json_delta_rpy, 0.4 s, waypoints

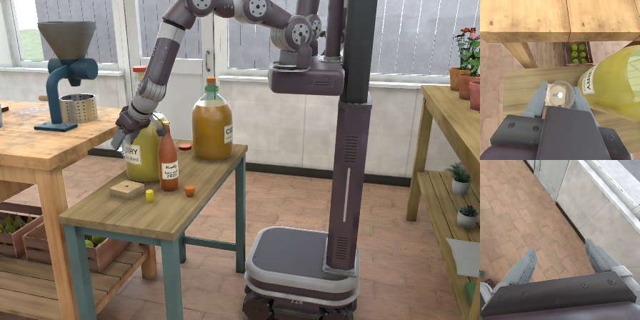R 16 -576 304, 45 -60 -66, -43 -79 42, 94. L 538 425 176, 59 -17 -79, -26 -96 0, 48. Base. Camera -125 1517 563, 24 -91 -34, -97 -25 0

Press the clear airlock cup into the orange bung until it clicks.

{"right": {"position": {"x": 0.0, "y": -0.1, "z": 0.0}, "rotation": {"roll": 0.0, "pitch": 0.0, "yaw": 0.1}}, "left": {"position": {"x": -51.7, "y": -98.6, "z": 122.7}, "rotation": {"roll": -0.3, "pitch": 0.3, "yaw": -11.4}, "grip": 0.41}, "base": {"forward": -0.1, "left": 0.1, "turn_left": 0.0}}
